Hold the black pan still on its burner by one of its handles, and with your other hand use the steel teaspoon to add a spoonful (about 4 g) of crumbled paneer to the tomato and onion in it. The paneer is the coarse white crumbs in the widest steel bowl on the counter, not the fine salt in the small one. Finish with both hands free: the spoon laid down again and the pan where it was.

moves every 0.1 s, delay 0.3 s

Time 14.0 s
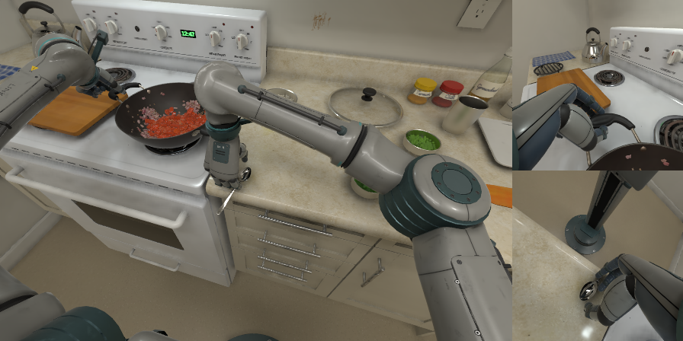C549 R489604335519582554474557422041t515520622i521587623m504565623r488575620l473577607e555563287 L398588399528582550587500451019t515469621i524435623m505435623r492472565l483469557e389566277

Ri500499500
hold
hold
R501500501 Lt500475490i497520494m499515494
R502500503
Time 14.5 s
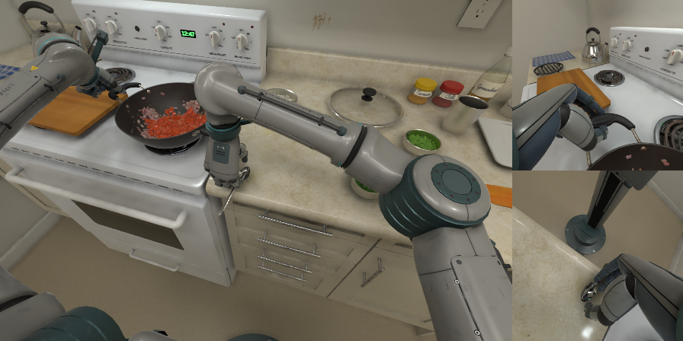C549 R490604335519582554474557422036t515520622i521577623m504564623r488575620l473577607e555563287 L398588399528582550587499451019t515469621i524434623m506435623r492472565l483469557e389566277

R502500504
R502500504
R502500503 Lt500477490i497519494
R502500503
Lt500477491
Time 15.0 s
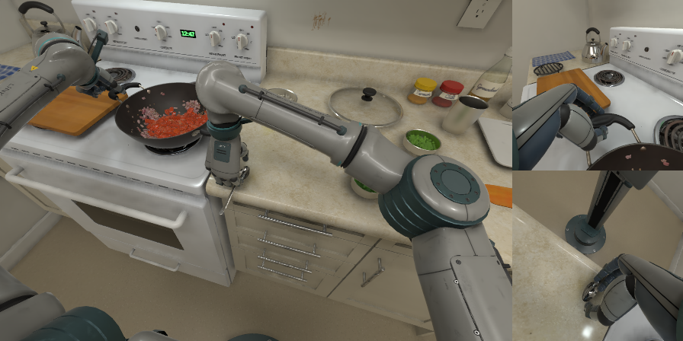C549 R490604337519582554474557422036t515520622i521577623m504564623r488575620l473577607e555563287 L398588399528582550587500451019t514469621i524434623m505435624r492472565l483469557e389566277

Lt500476490m501515493
R500499498 Lt501474489i497520494
R500499497 Lm500516493
R500498497 Lm499515493
R500498497
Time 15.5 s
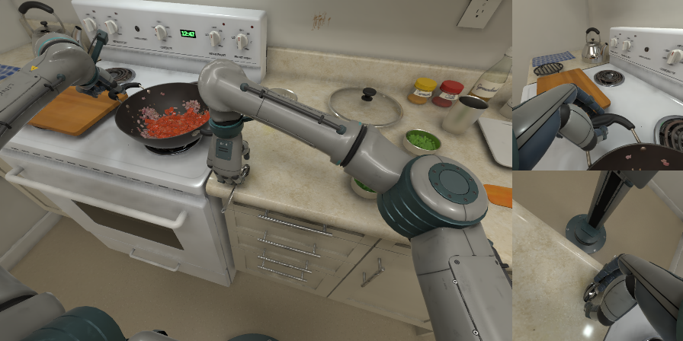C549 R491604338519582554474557422036t515520622i521577623m504564623r488575620l473577607e554563287 L398588399528582550587500451019t514469621i524435623m506435624r492472565l483469557e389566277

hold
hold
hold
R500500499 Lt501475490
R499499497
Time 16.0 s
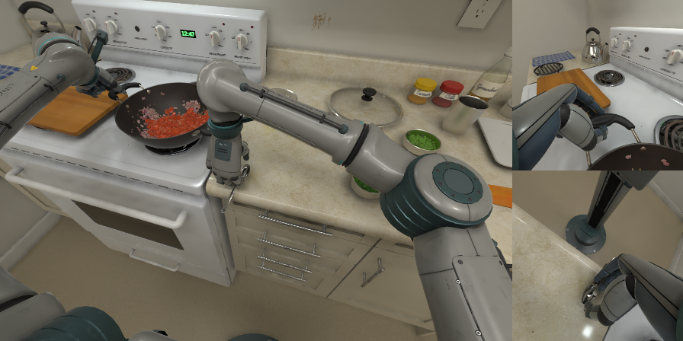C549 R490603337519582554474557422036t515520622i521577623m504564623r488575620l473577607e555562287 L398588399528582550587500451019t514469621i523434623m506435624r492472565l483469557e389566277

R499499496
R499499496e500503501
hold
hold
hold
R501493499501498501500
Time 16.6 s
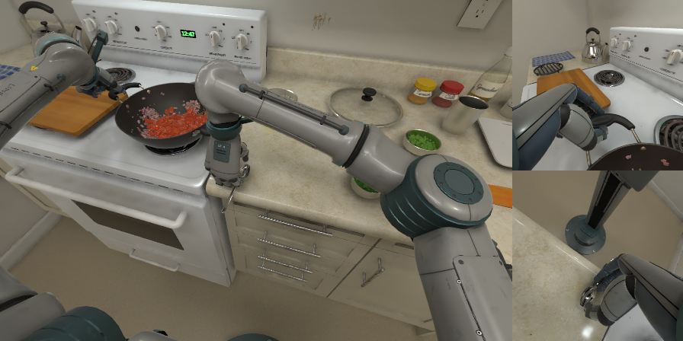C549 R490603335519582554474557422035t515520622i521577623m504564623r488575620l473577607e555563287 L398588399528582550587500451019t514469621i523435623m506435623r492472565l483469557e389566277

R502487498502496501500
R503487497503493502500
R503489496504490502500
R505491495506488502500
R505492493507486503500
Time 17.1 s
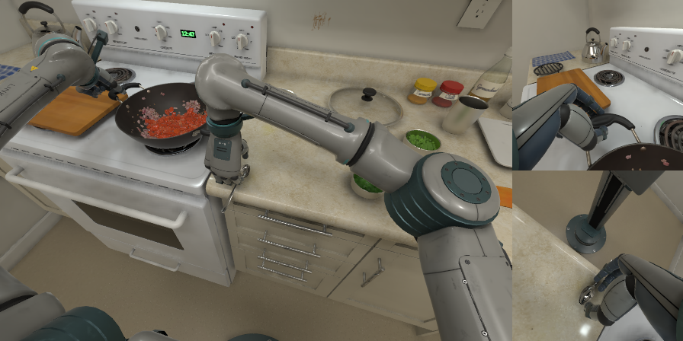C549 R490600335515581557476559423035t515520622i521577623m504564623r488575620l473577607e556562286 L398588399529582550587500451019t514469621i523435623m506435623r492472565l483469557e389566277

R505494492507485504500e520512499
R504497492507485504500
R504498492508485504500
R505498492508485503500
R505500491508485503500
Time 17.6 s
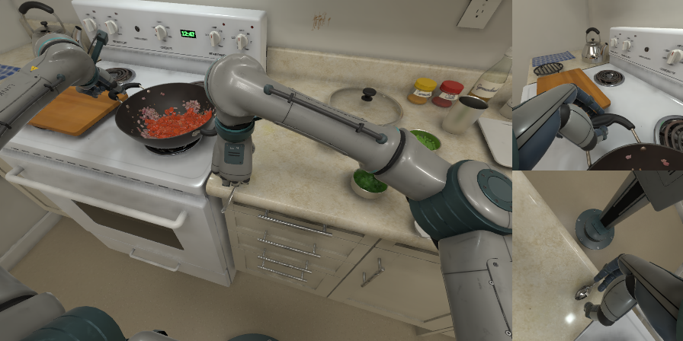C549 R492595332495573568492567426035t515520622i521577623m504564623r488575620l473577607e566564286 L398588399529582550587500451019t514469621i523435623m506435623r492472565l483469557e389566277

R504501491508485504500e516521496
R504501491509485504500e517525495
R504502491509485504500e516525494 Le500500501
R503503491509485504500e516525492
R503503491509486503500e515527491
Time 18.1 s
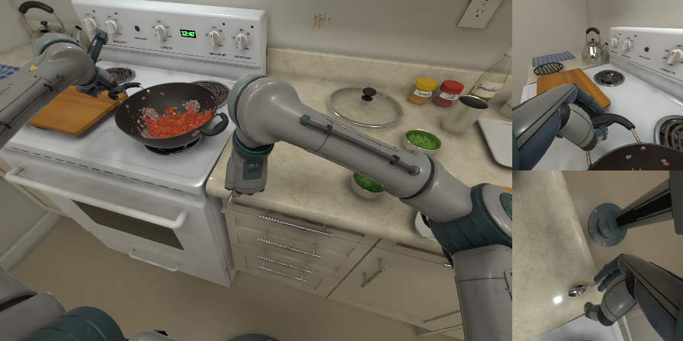C549 R493594327469561573507578438035t515520622i521577623m504564623r488575620l473577607e577573284 L398587399529582550587500451019t514469621i523435623m506435623r492472565l483469557e389565277

R503504491510486504500
R503505491510486504500
R503505490510486504500
R503506490511486504500
R502507490511486504500e509534481
